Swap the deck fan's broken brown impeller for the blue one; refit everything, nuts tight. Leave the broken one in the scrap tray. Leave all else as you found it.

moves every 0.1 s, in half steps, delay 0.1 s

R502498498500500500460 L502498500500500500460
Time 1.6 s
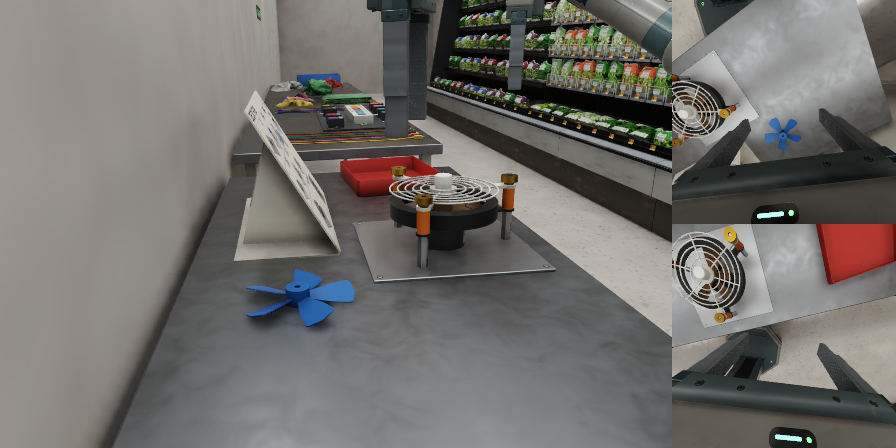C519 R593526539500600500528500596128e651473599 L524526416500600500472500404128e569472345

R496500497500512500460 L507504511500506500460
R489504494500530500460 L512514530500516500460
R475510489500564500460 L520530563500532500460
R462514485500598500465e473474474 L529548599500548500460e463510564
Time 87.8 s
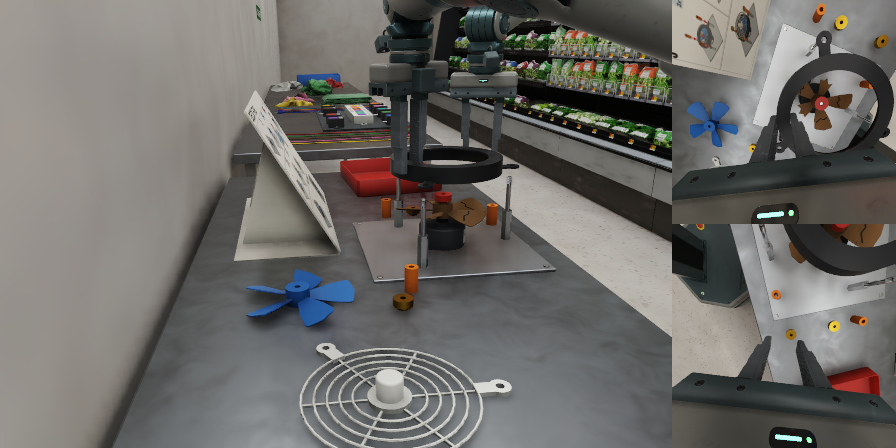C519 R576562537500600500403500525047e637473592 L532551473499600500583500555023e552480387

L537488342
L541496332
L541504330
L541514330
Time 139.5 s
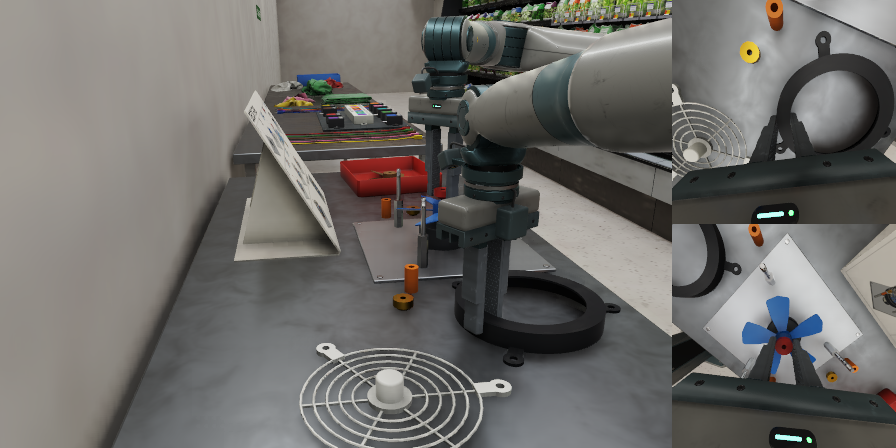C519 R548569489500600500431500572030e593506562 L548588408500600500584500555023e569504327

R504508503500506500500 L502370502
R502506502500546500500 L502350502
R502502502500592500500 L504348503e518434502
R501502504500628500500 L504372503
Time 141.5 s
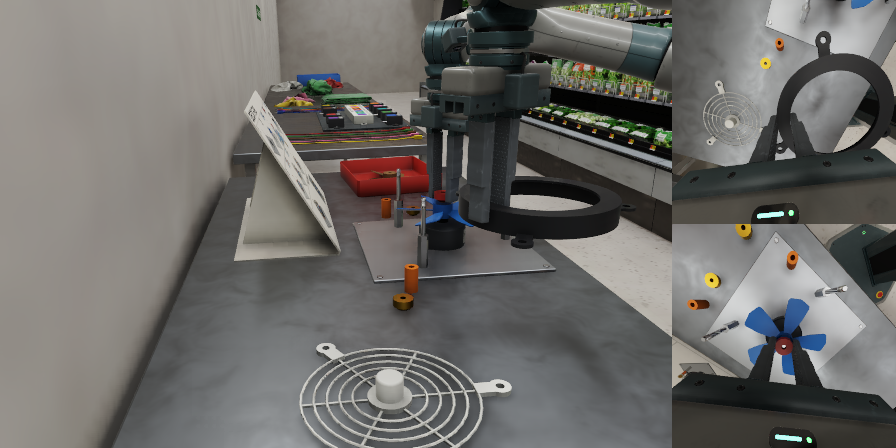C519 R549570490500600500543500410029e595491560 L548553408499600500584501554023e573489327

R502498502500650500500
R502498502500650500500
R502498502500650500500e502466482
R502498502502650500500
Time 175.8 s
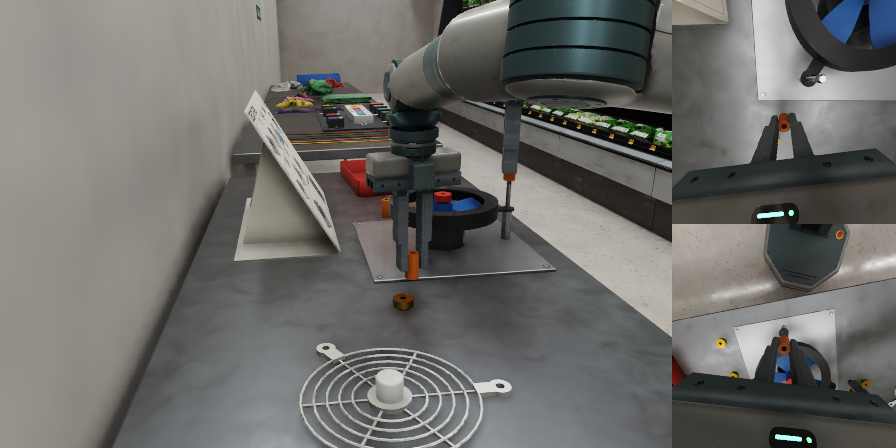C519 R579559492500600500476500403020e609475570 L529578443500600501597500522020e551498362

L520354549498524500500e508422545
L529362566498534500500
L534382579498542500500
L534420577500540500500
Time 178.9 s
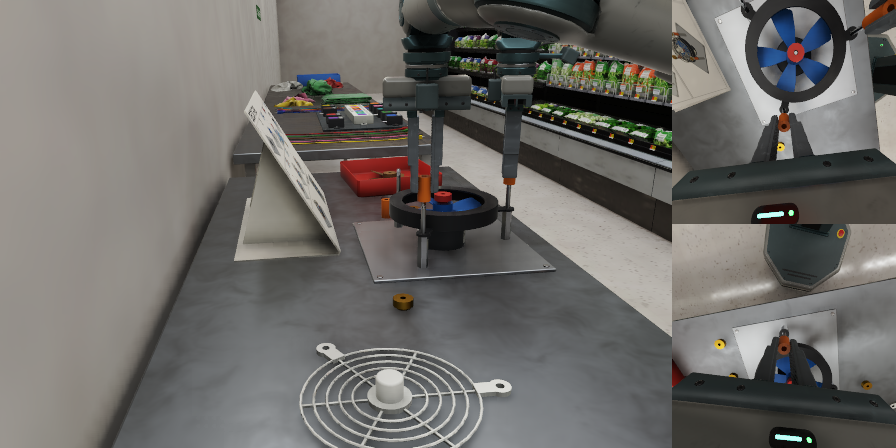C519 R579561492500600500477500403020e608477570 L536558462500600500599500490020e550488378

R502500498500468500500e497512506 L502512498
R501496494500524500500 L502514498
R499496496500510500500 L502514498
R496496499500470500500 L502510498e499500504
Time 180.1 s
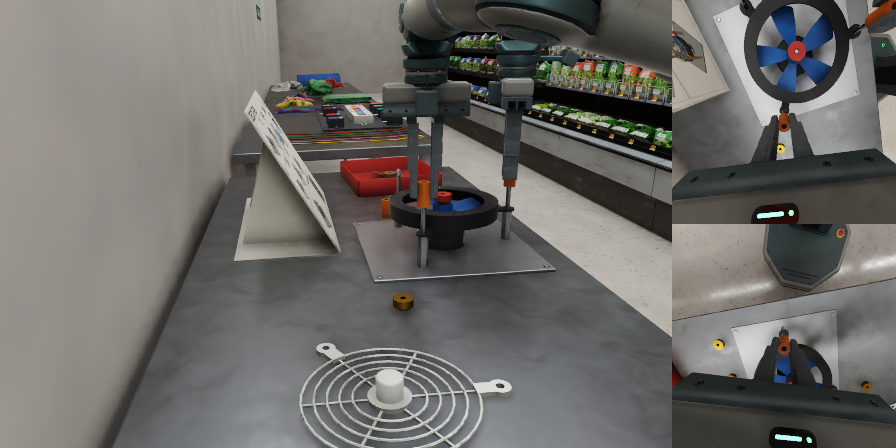C519 R579562492500600500476500403020e608476570 L536561462500600500599500490020e550488378

hold
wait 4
R500512498 L506504499500458500500
R500526498 L508502499500430500500
R502540498 L502502498500466500500
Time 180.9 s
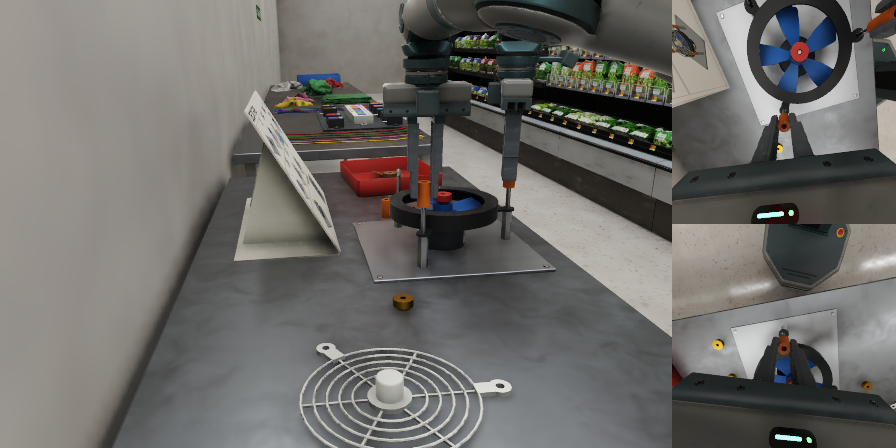C519 R579564492500600500476500403020e608477570 L536561462500600500600500506020e550487378

R502544500 L496500499500522500500
R502540498 L498500502500510500500e497504508
R502534498 L501500504500470500500e501492510
R502522498 L504498499500488500500
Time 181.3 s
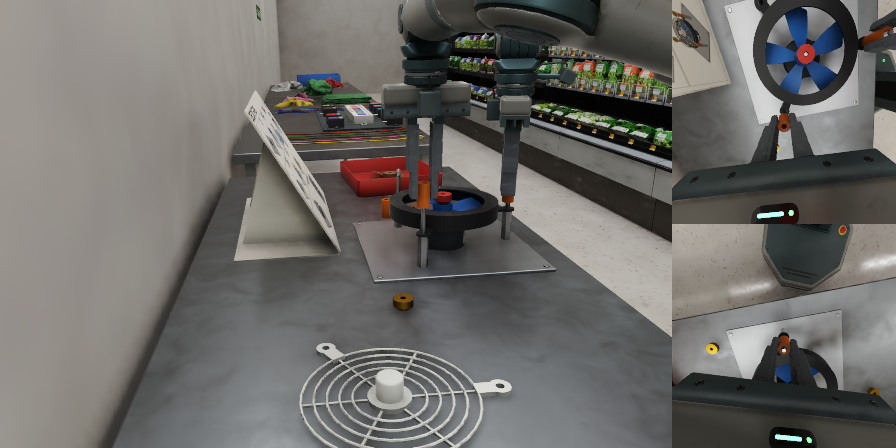C519 R579570492500600500476500403020e606481570 L536561462500600500600500510020e550487378

R502514500500500500500 L503498492500536500500
R502508500 L503500492500556500500
R502504498500500500518 L502504498
hold
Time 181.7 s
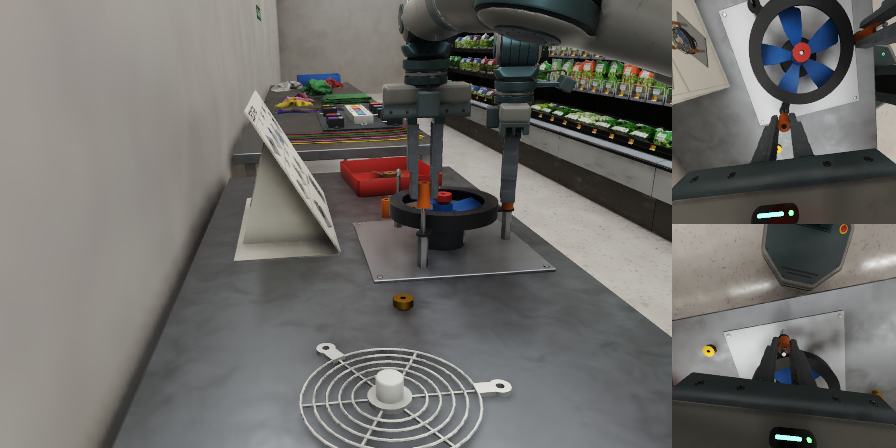C519 R579572492500600500476500403021e605482570 L536561462500600501600500492020e550489377

hold
hold
R502494500
R502478500
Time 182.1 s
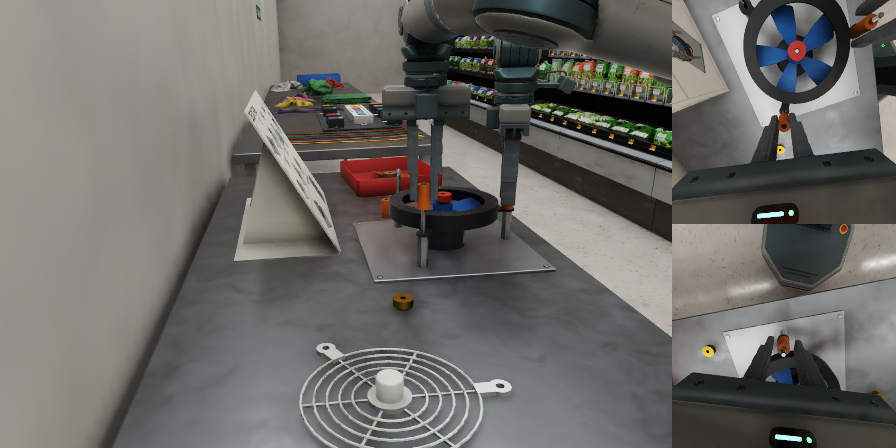C519 R579573492500600500476500403038e605482570 L536562462500600500599500490020e550489378

R502456500
R502428500
R498410502
R482414516500502500500
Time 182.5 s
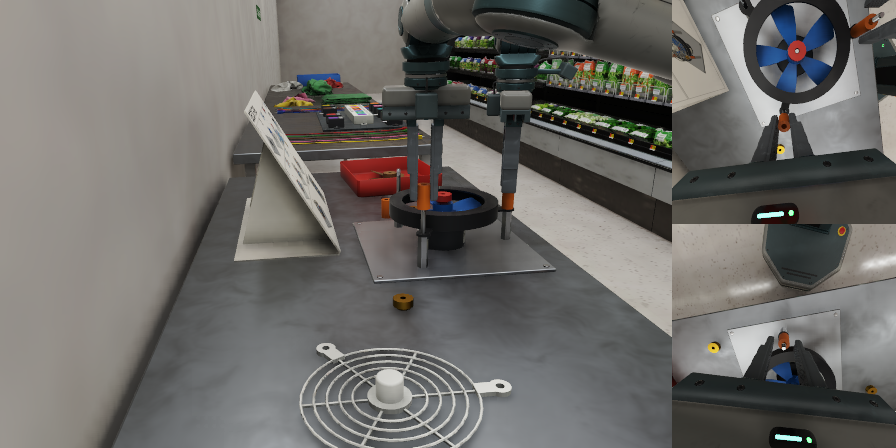C519 R579563492499600500476500403038e608478570 L536562462500600500599500490020e549489378

R459432535500504498500e523478511
R429462563500508498500
R402484584500510500500
R386500600500512500500
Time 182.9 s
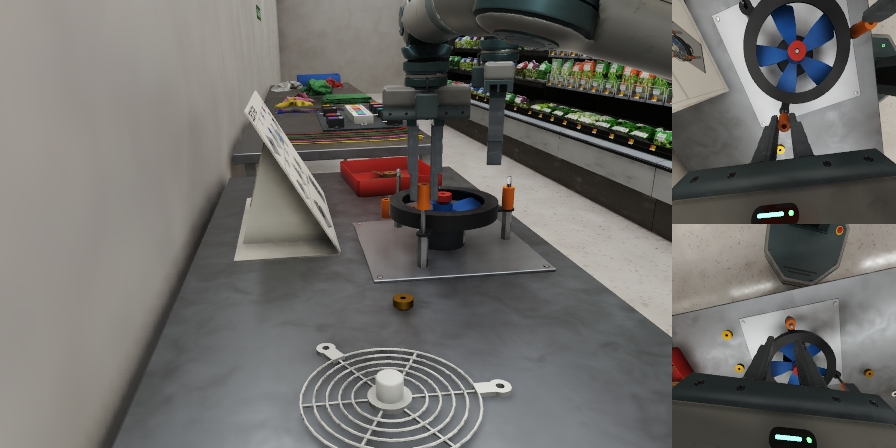C519 R568555500500600500473500404038e611476573 L536562462500600500599500490020e549489378

R379508607502512500500
R377514609502512502500
R377518607502512502500e480538499
R386528600502512502500
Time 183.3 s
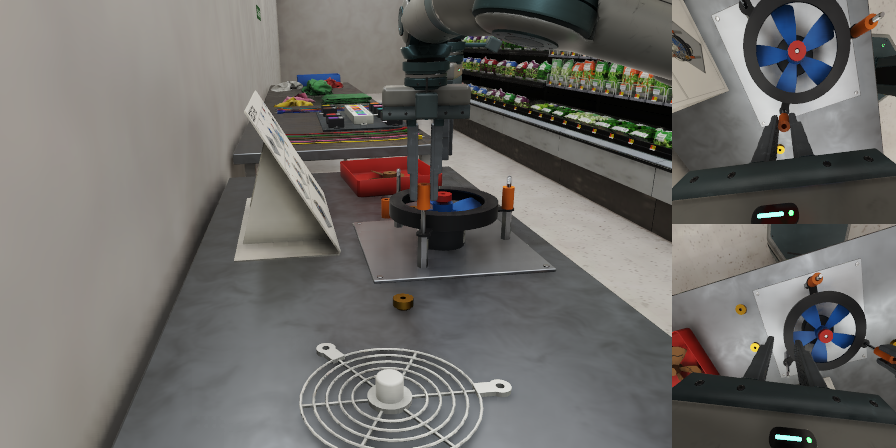C519 R548557517501600499466500406038e610483576 L536562462500600500599500490020e550489378

R399538589502510502500
R411562577502510502500
R423582566502508502500
R441592551
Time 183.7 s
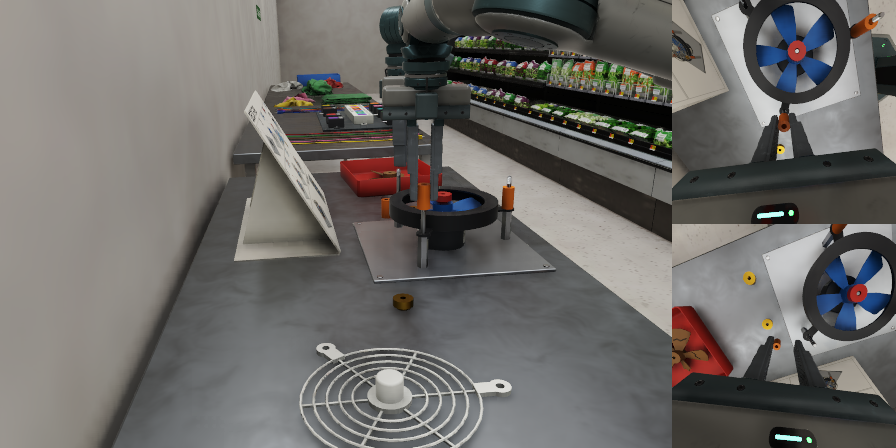C519 R532565531501600499461500408038e605491574 L536562462500600500599500490020e550489378

R461588535502504502500
R480570517
R493548507
R498526500
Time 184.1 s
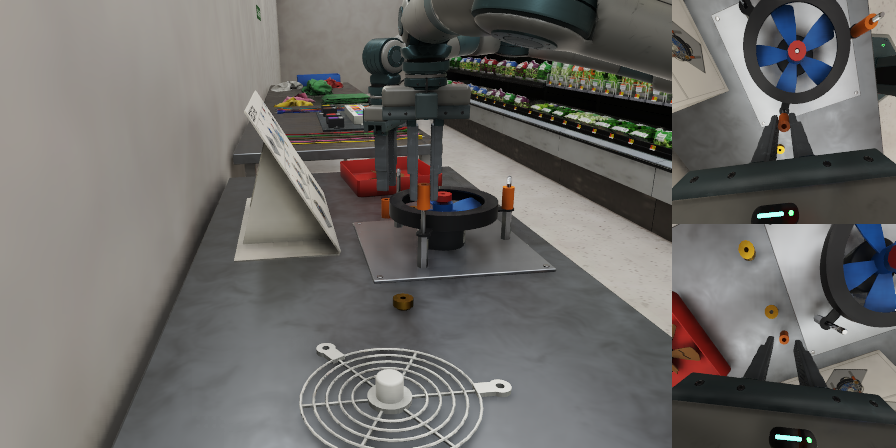C519 R526578535501600499459500409038e602498573 L536562462500600500599500490020e550489378

hold
hold
hold
hold
L502512498
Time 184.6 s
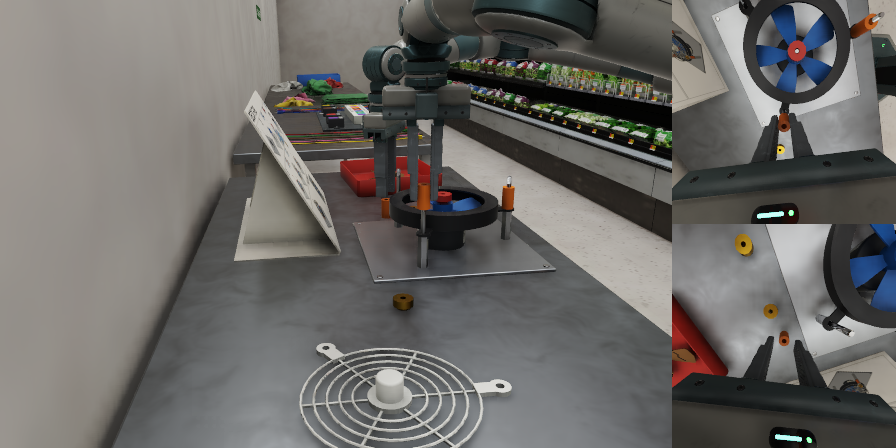C519 R526580535500600500459500409038e602499573 L536562462500600500599500490020e550489378

R502500498 L502526498
R502516498 L502540498
R500534498 L502544498
R500544500 L502542498
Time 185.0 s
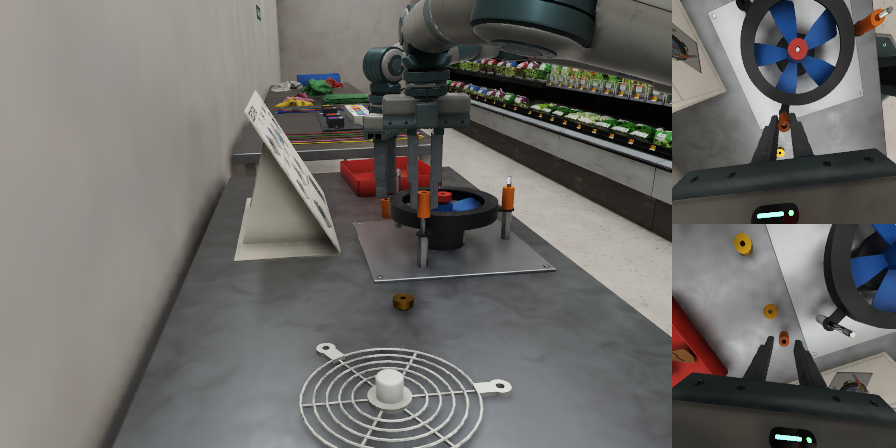C519 R526582535500600500459500409038e602500573 L536567462500600500599500490020e549492378

R500542498 L502534498
R502532498 L502522498
R502520498 L502514498
R502512500 L502508498
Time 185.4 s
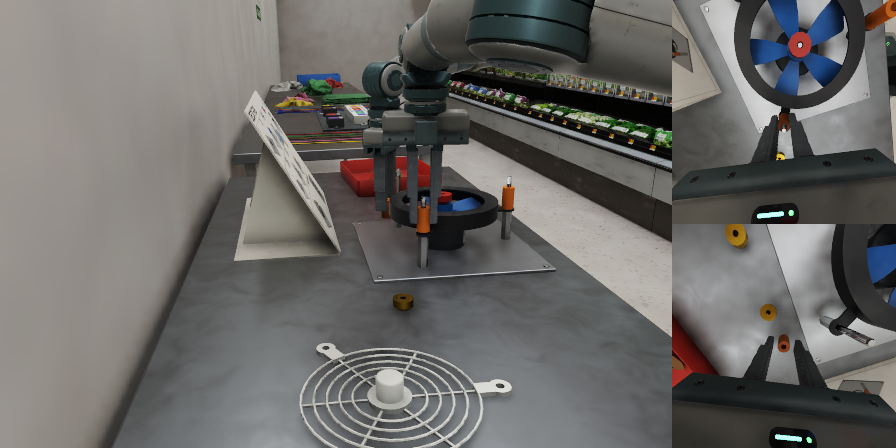C519 R526588535500600500459500409038e601504573 L536572462500600500599500490020e548495378

R502504500500500500462 L502504498500500500518
hold
hold
R502498498 L502498500
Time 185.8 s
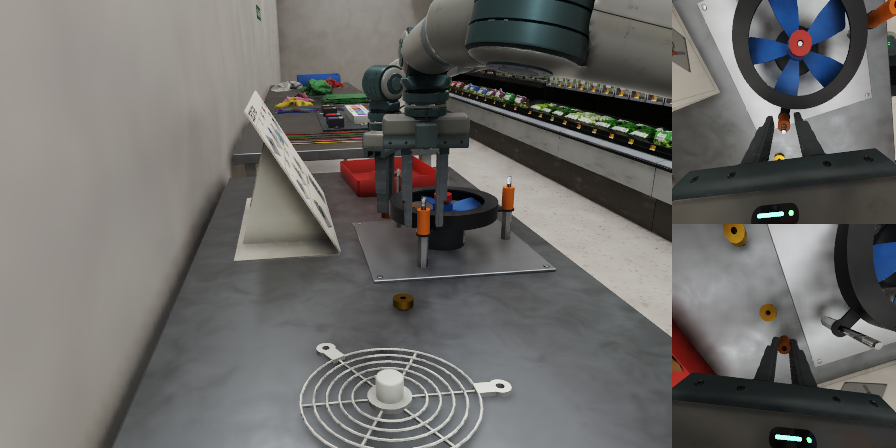C519 R526589535500600500459500409020e601504573 L536573462500600500599500490038e548495378

R502496498 L502494500
R502480498 L502478500e503486504
R502456498 L502456500
R505418491500502502500e501454490 L502428498
R507384479500506500500 L501408494500500502509
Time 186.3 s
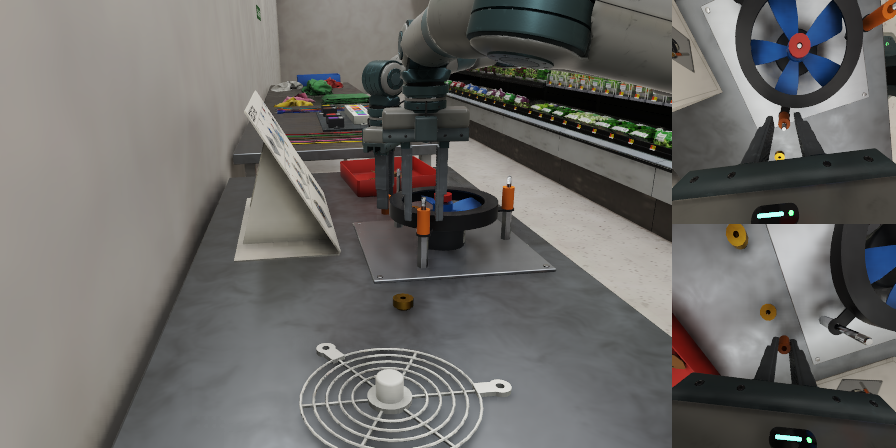C519 R526583535500600500459500409020e601501573 L536567462500600500599500490038e549491378

R511360463500510500500 L497416475500496500500
R513354447500514500500 L490438450500488500500
R518364428500520500500 L480476411500478500500
R522384414500526500500 L470502377500470500500e522510396
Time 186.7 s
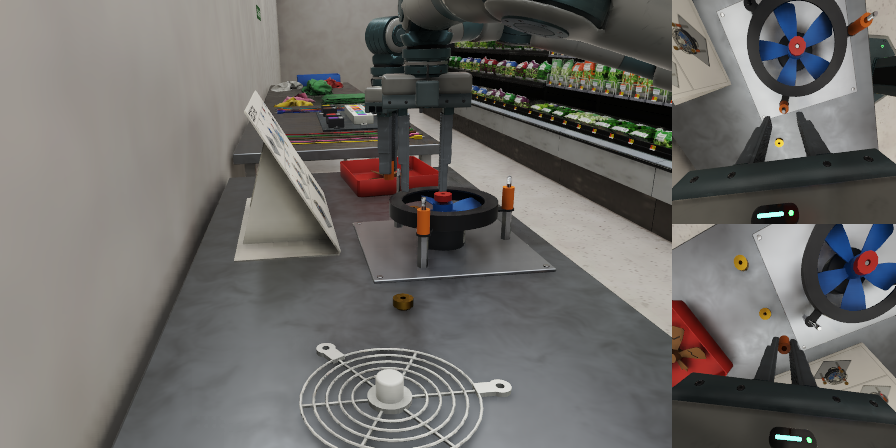C519 R528561528499600500453499412020e603488570 L535556455500600500600500495047e552486372

R522418414500524498500 L463522354500466500500e529522377
R519454430500520498500 L462532346500464500500
R514492455500512498500 L462536344500464500500
R507516479500508500500 L462536344498462500500
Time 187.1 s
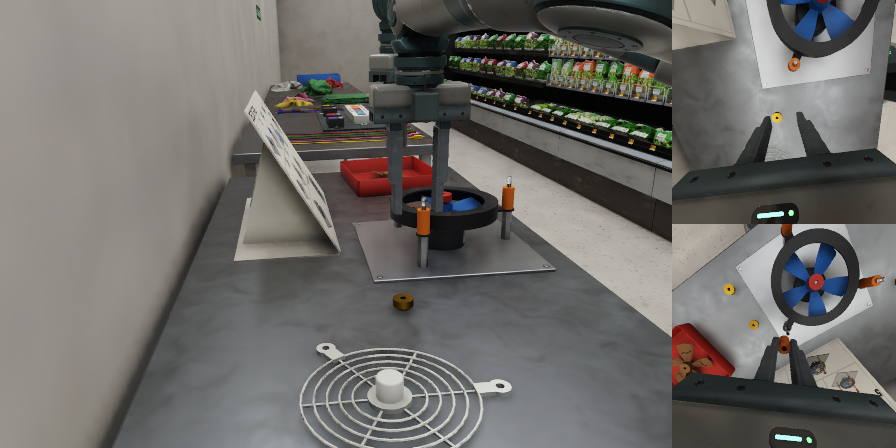C519 R531551515500600500442500418020e602481564 L528561431500600501599500515047e557491350

R503524492 L462536344498462500500e547538391
R502522498 L462536344498462500500e552536396
L462536344500462500500e555536402
L462536344500464500500
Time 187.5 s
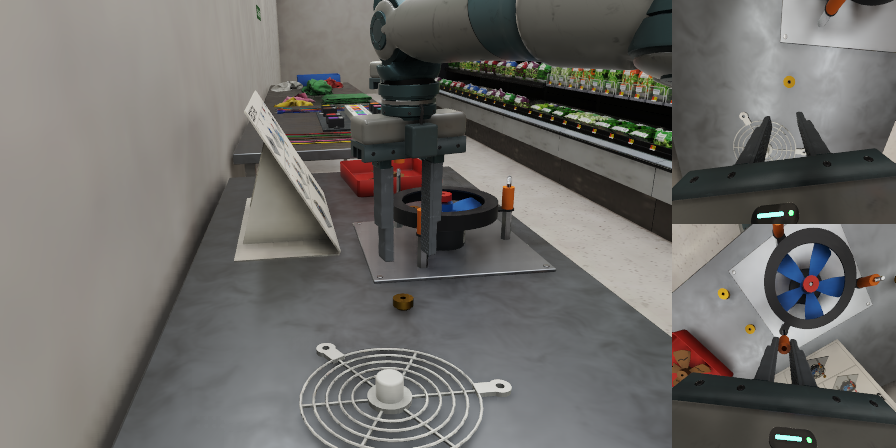C519 R531555514500600500441500419020e601483564 L522567405500600501593500536047e567497332

L462540346498464502500
L465544354498466502500
L471550381498472502500
L481552415498478500500
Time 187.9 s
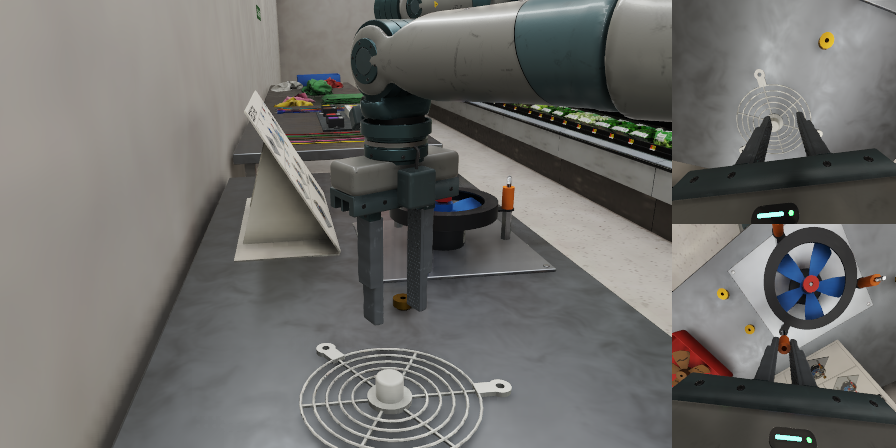C519 R531555514500600500441500419020e601483564 L516575381500600501585500553047e576504319

L490548452
L497538477
hold
L502508498
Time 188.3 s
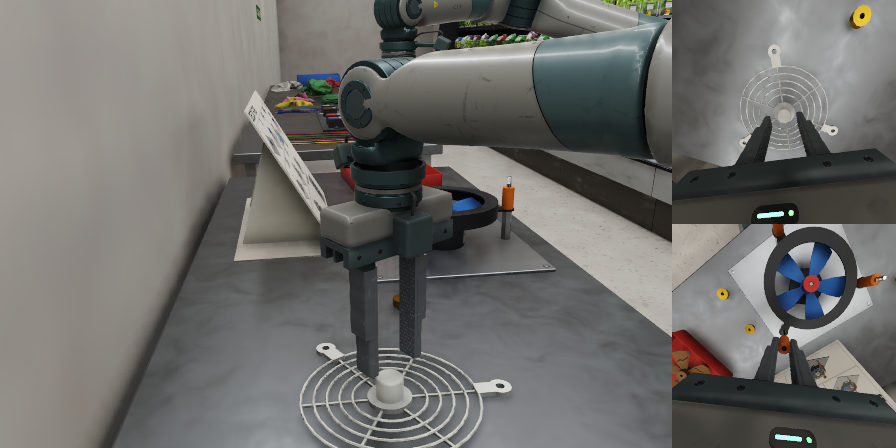C519 R531555514500600500441500419020e601483564 L515582374501600500581500558047e577508317

L502500500500500502500
hold
L502498502
hold
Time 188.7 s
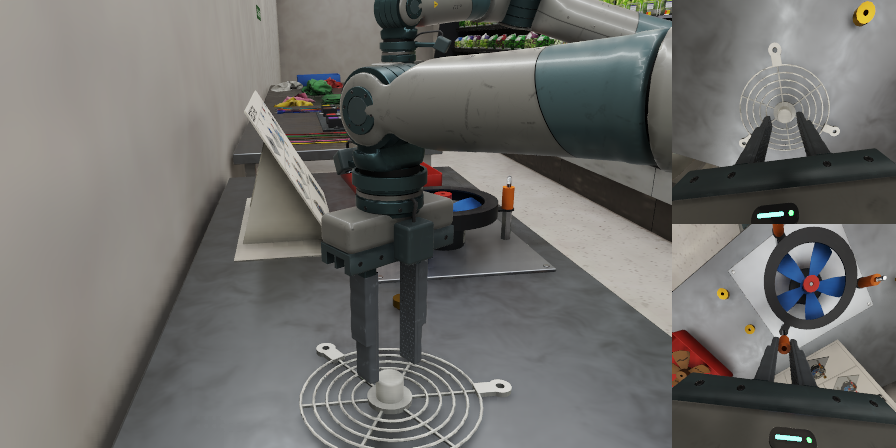C519 R531555514500600500441500419020e601483564 L515582374500600500581500558047e578508317

hold
hold
hold
R506498503 L504496503
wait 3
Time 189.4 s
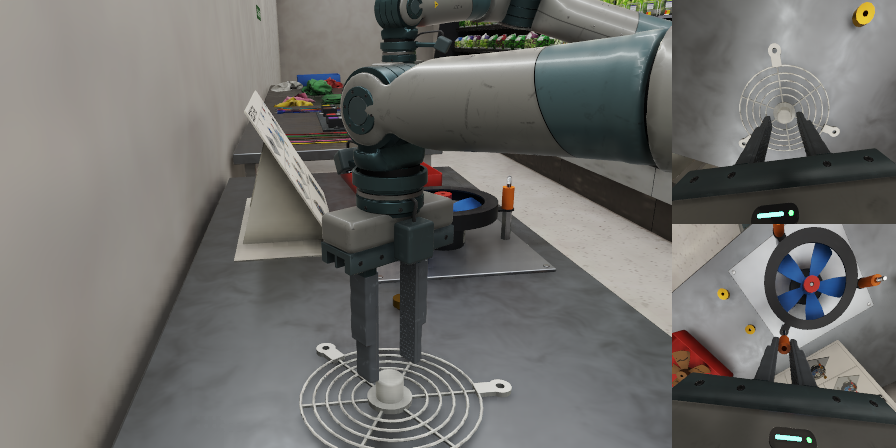C519 R531555514500600500441500419020e601483564 L515582375500600500581500558047e577508317

L502498502
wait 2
R500502502 L502512502
R499508504 L503526504e491502509
R499514504 L503536504
R502518502 L502536502
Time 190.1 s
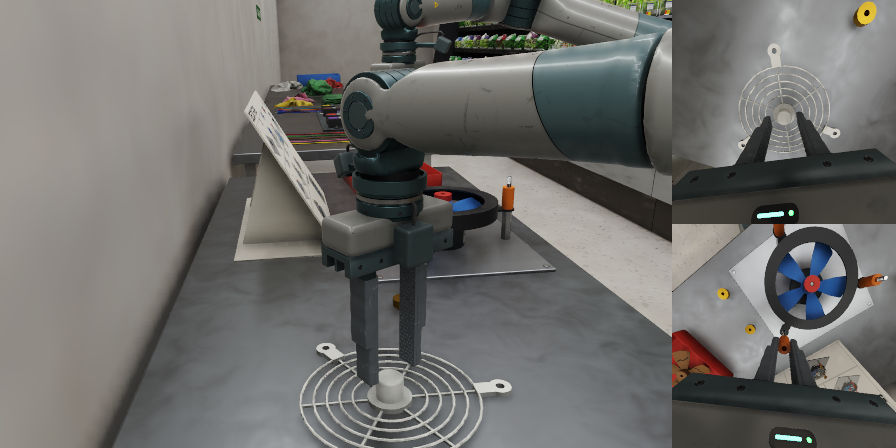C519 R531556515500600500441500419020e601484564 L515585375500600500581500558047e577508317

R502516500 L502528500
R504514501 L502518500
L502510500
L502504500500500500460
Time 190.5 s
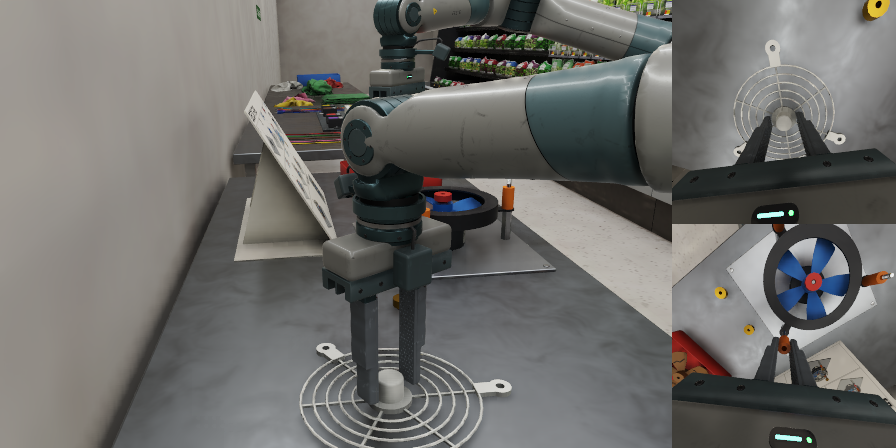C519 R531558515500600500441500419020e600485564 L515590375500600500581500558047e576509317

L502500500500500500460
L502496502500500500460
L504496503500500500490
L504492503500500500490
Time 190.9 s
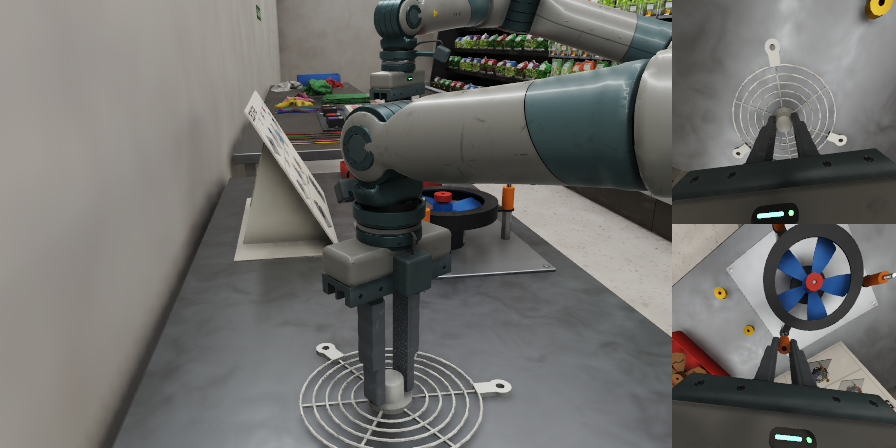C519 R531559515500600500441500419020e600485564 L515590375500600500581500558029e576510317

L504476503500500500490
L503456504
L510430528
L521414557
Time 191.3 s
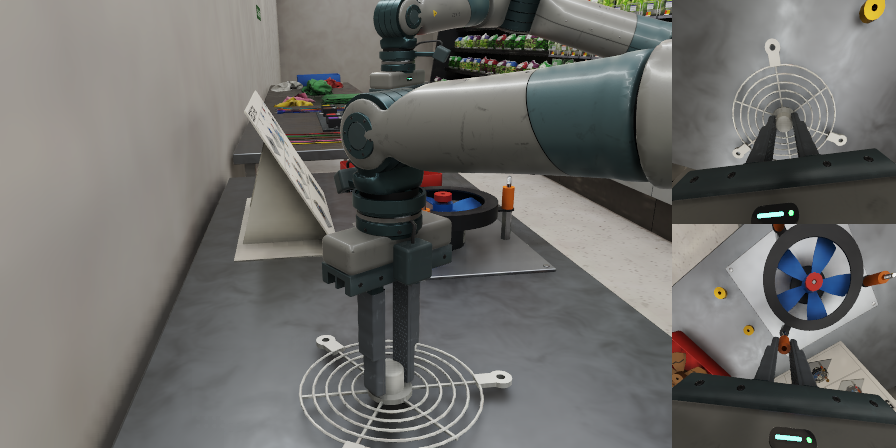C519 R531559515500600500441500419020e600485564 L515585376500600500581500558029e577508317

L532406593e470456540
R502498502 L540408620e458444561
L545412635
L547416644
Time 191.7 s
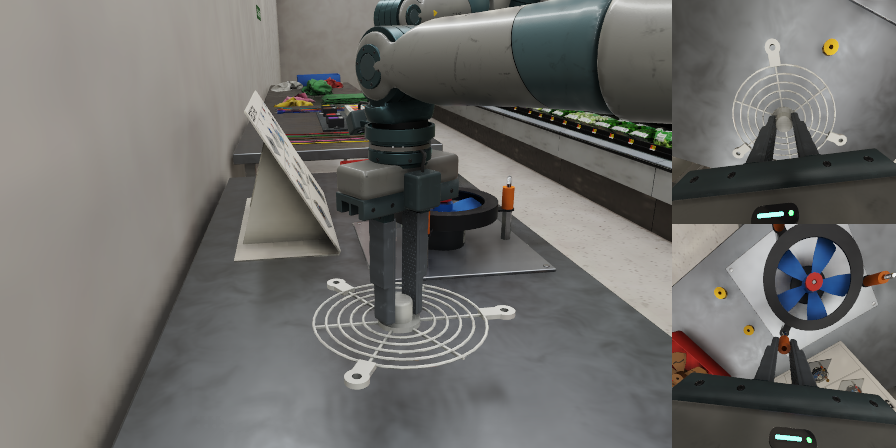C519 R531559515500600500441500419020e600485564 L520570393500600500581500558029e571500325

L549420646
L549422646e450442600
L551430650e453442607
L550442652502502500500e456444615
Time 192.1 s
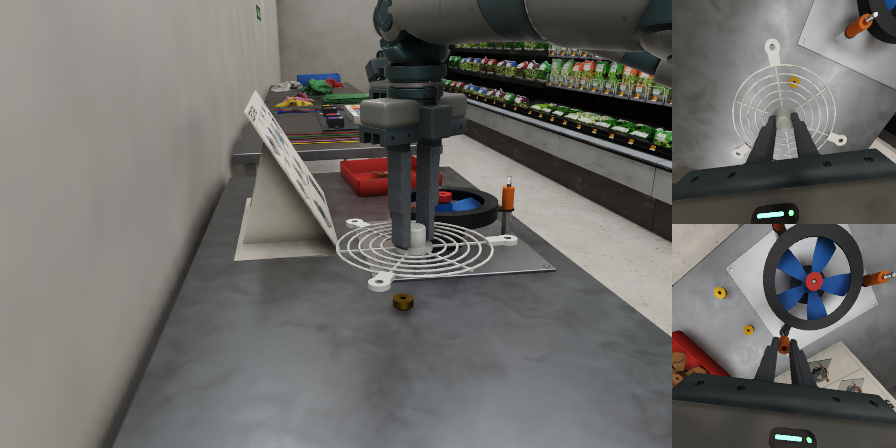C519 R531559515500600500441500419020e600485564 L527558417500600500581500558029e563490340

L550460652
L549474644
L541486616
L531492585
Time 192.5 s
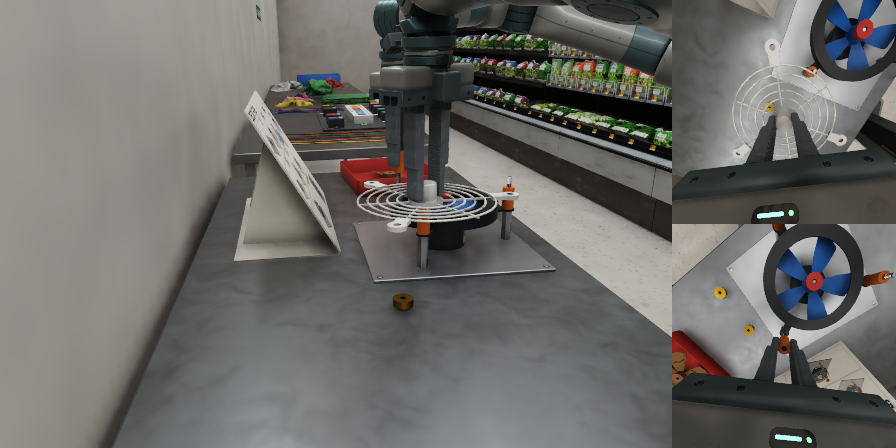C519 R531559515500600500441500419020e600485564 L534553441500600500582500557029e557483359

L518496549
L509496523
hold
hold
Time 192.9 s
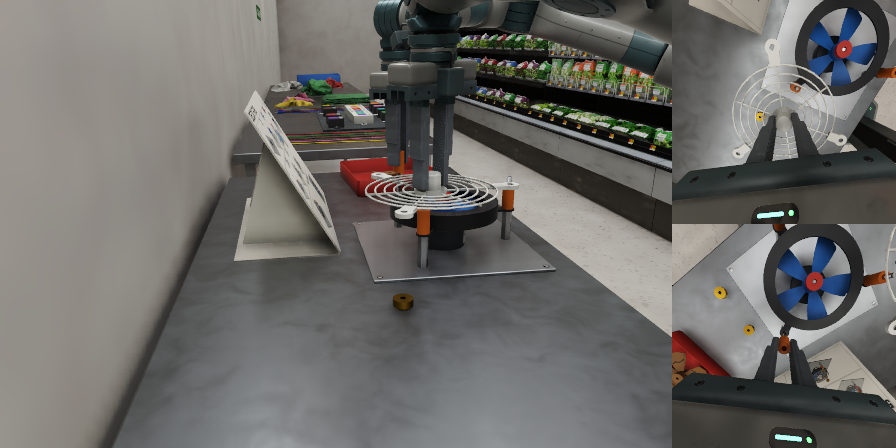C519 R531559515500600500441500419020e600485564 L536552447500600500582500557029e555483364

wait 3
L504498499
hold
hold
L502498500
hold
hold
R502502500
R502506500
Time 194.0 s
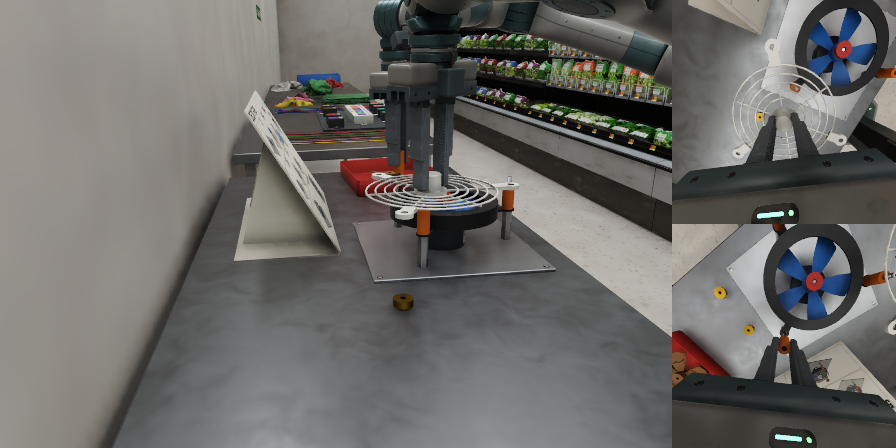C519 R531559515500600500441500419020e600485564 L536553447500600500582500557029e555483364

R504510499
R504512499
R502512500
R502510500
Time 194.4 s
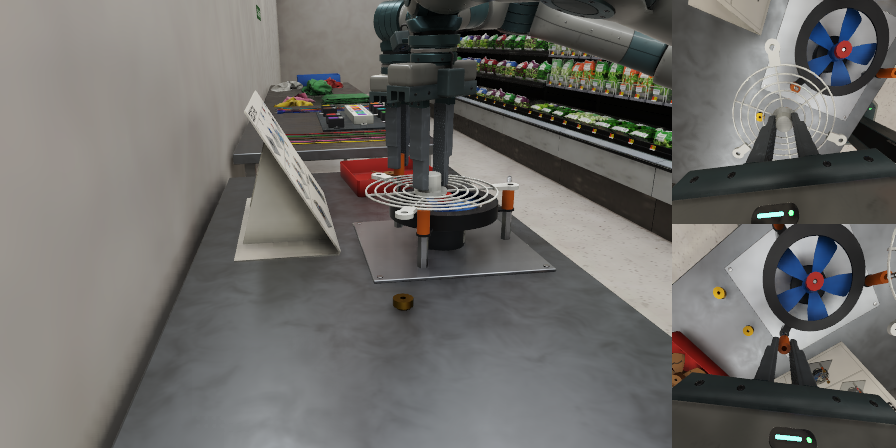C519 R531561515500600500441500419020e600486565 L536553447500600500582500557029e555483364

hold
hold
hold
R503504504500458500500
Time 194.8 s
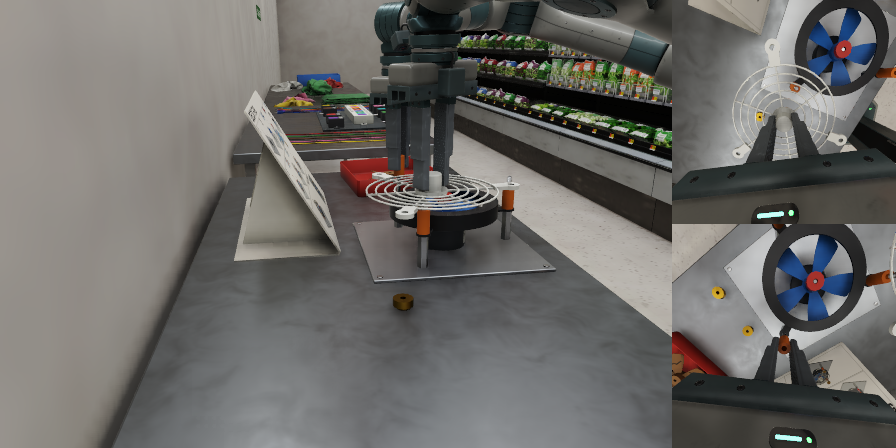C519 R531561515500600500441500419020e600486565 L536553447500600500582500557029e555483364

R505502505500428500500
R502502500500466500500
R499500496500522500500e492496487
R498500500500510500500
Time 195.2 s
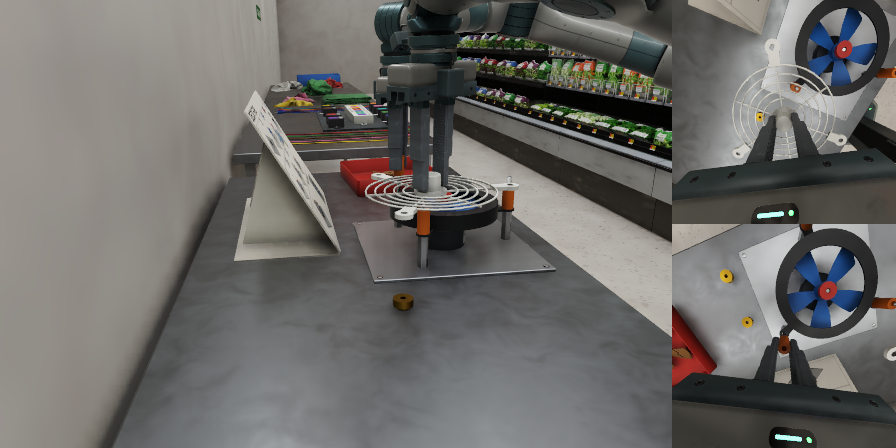C519 R531561515500600500457500410020e600487565 L536553447500600500582500557029e555483364

R497500504500470500500
R504498503500488500500
R510498499500536500500
R508500499502554500500
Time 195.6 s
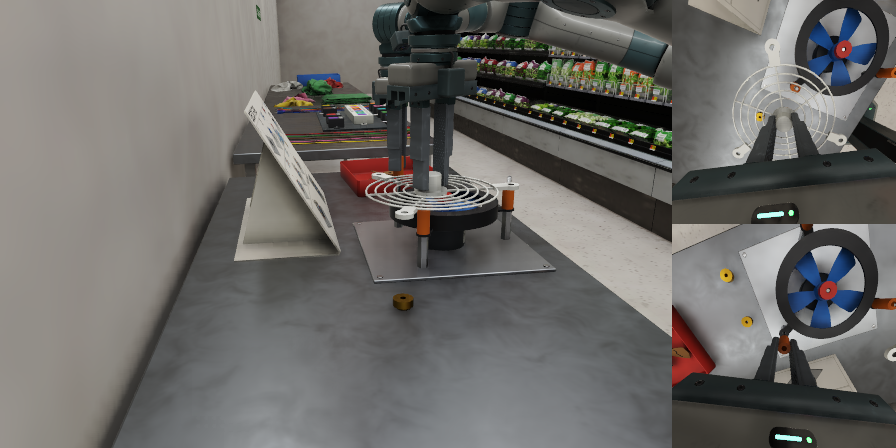C519 R531561515500600500456500410020e600487565 L536553447500600500582500557029e555483364

R504502501500538500500
R502502500500516500500
R502502500
hold
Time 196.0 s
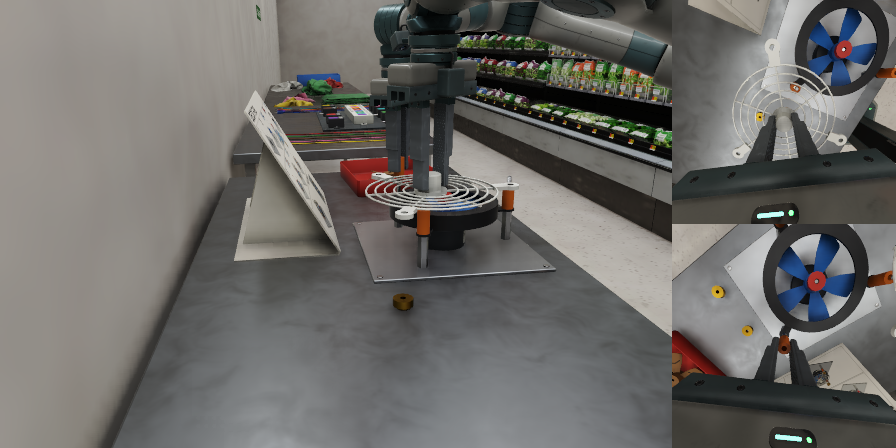C519 R531562515500600500442500419020e600486565 L536553447500600500582500557029e555483364

hold
R502498500
hold
R502508500
R502526500
R502542500
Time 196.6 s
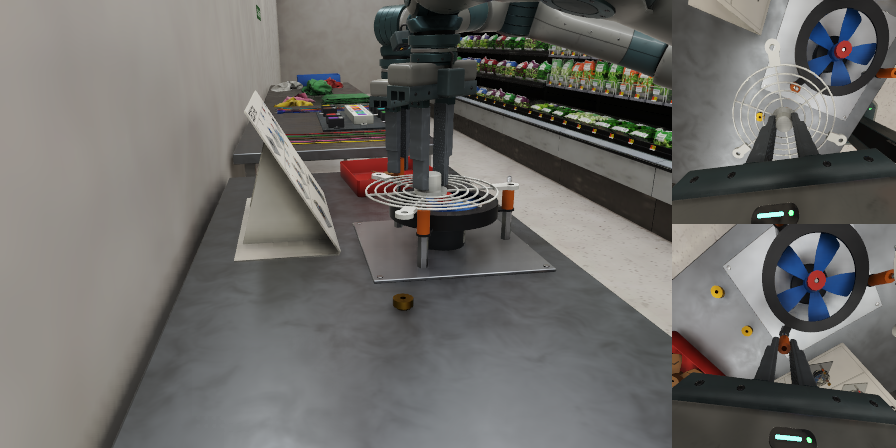C519 R531563515500600500442500419020e600487565 L536553447500600500582500557029e555483364

R502550500
R502546500
R502534500
R504520501
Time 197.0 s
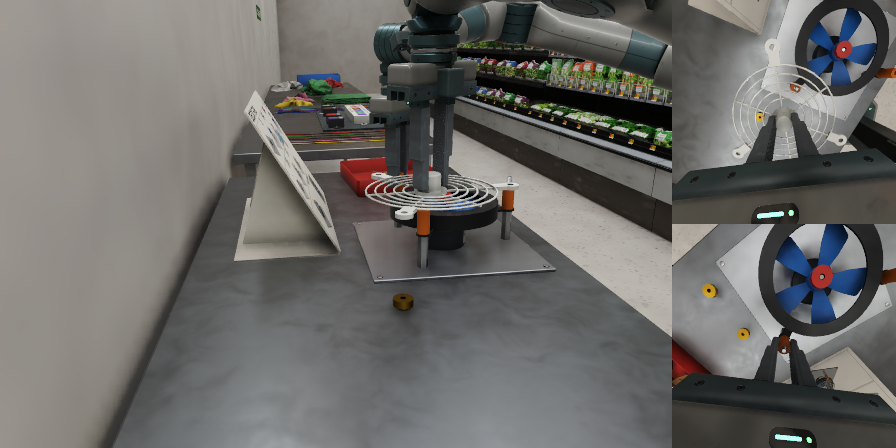C519 R531571515500600500442500419020e599491565 L536553447500600500582500557029e555483364

hold
R502502500500502500518
hold
hold
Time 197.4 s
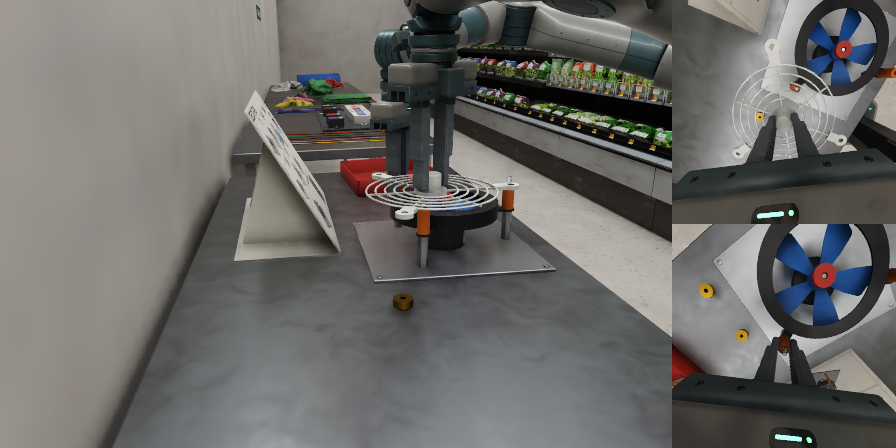C519 R531572515500600500441500419038e598492565 L536553447500600500582500557029e555483364

hold
R504486501
R504468501
R504438501
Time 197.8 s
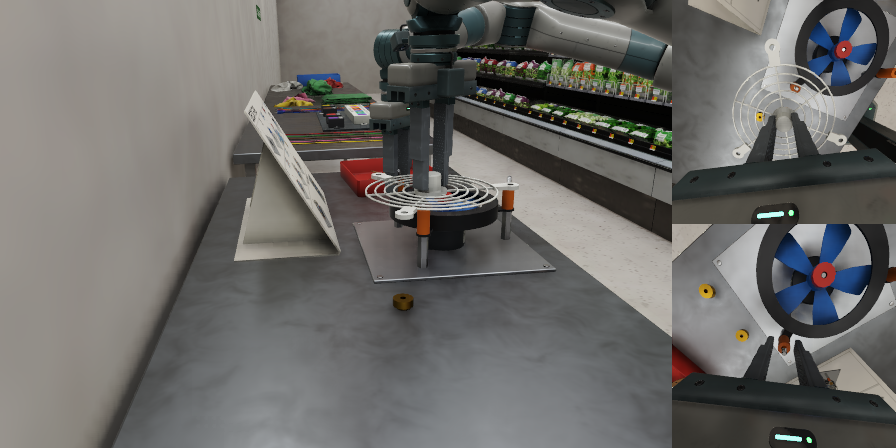C519 R531571515500600500441500419038e599491565 L536553447500600500582500557029e555483364

R504412501500498500500e510456489
R511408506500486500507
R523424511500464500500
R541460524500432500500
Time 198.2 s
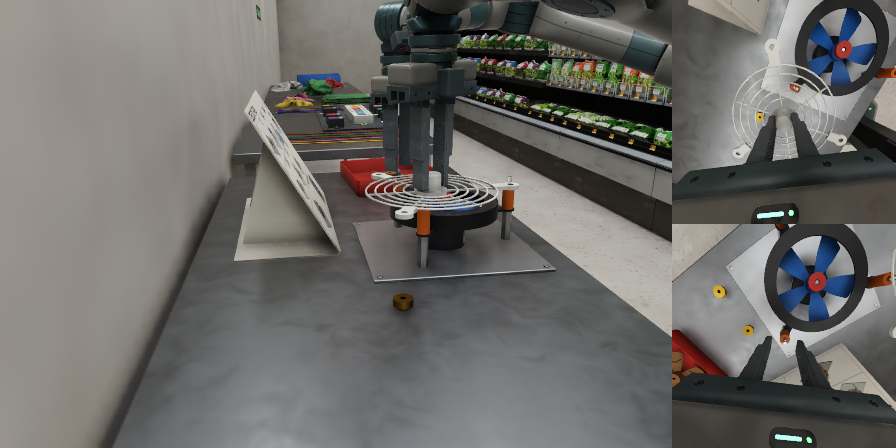C519 R532558515500600500447500415045e601484565 L536553447500600500582500557029e555483364

R561494538500400500500
R576522549500376500500 L505496511
R584538552500362500500 L512494530
R588546552500354500500e554546578 L522490563
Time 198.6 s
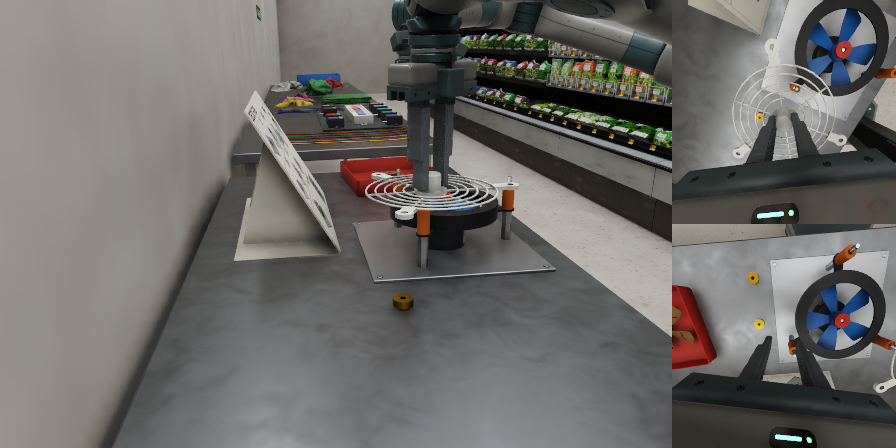C519 R543559522500600500507500400045e609488577 L537552448500600501582500557029e555483365

R590550554500352500500e558550576 L533486601
R590554554500352498500e561550573 L543484631
R590556554500352498500e565554571 L550482652
R590558554500352498500e566554565 L552488654
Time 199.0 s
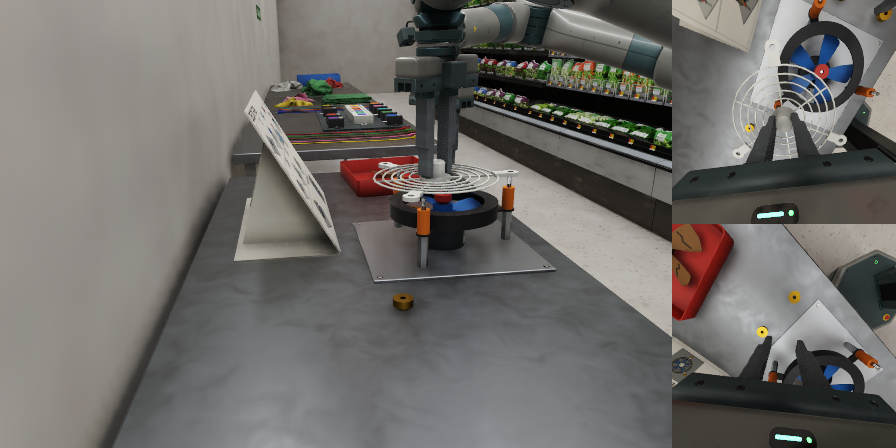C519 R557568531499600500579501439045e619496590 L542550467500600500582500557029e552479383

R588560552500354498500e568554562 L550498642
R577562545500370500500e560552550 L538512612
R560566532500398500500 L525524572
R540562519500432498500 L513528536
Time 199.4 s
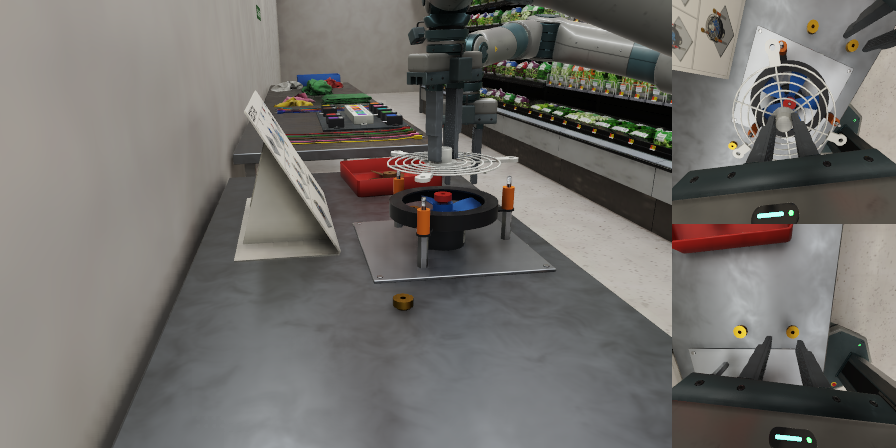C519 R569578540499600500600501509045e630504599 L548552488500600500582500557029e553479403

R521550509 L505526511
R510532501 L502518500
R504516499500496500500
hold
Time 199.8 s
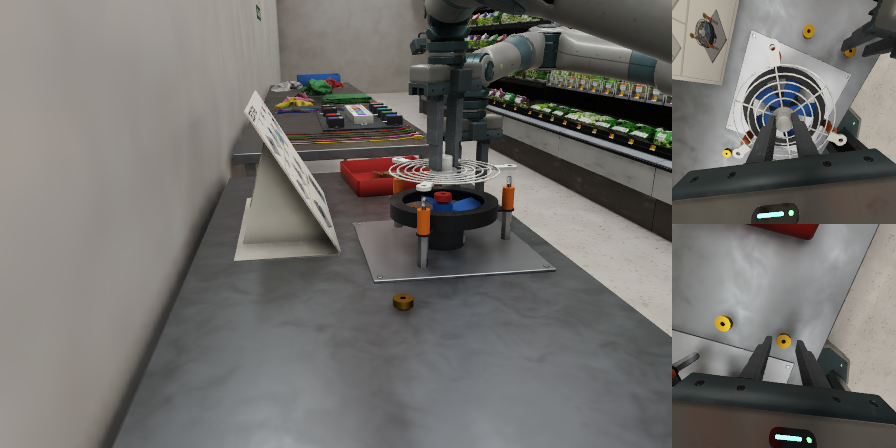C519 R572585541500600500597500525045e631508601 L549556490500600500582500557029e552481404

hold
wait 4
R501496496
R499496494 L501496494
hold
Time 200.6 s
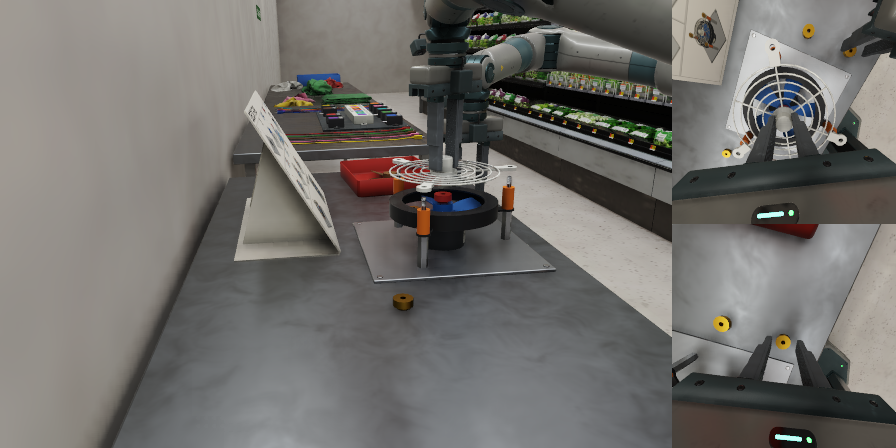C519 R572586541500600500597500525045e631508601 L549556490500600500582500557029e552481404

hold
hold
hold
L502504498
R503500496 L502508498
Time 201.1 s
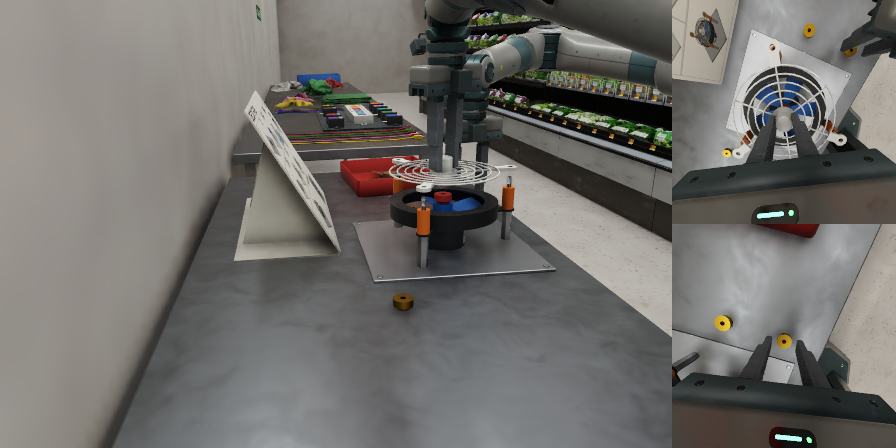C519 R571585541500600500597500525045e631508601 L549556489500600500582500557029e552481404

R501510496 L500516498
R501520496 L500518498
R501528496 L500516498
R501528496 L502514498
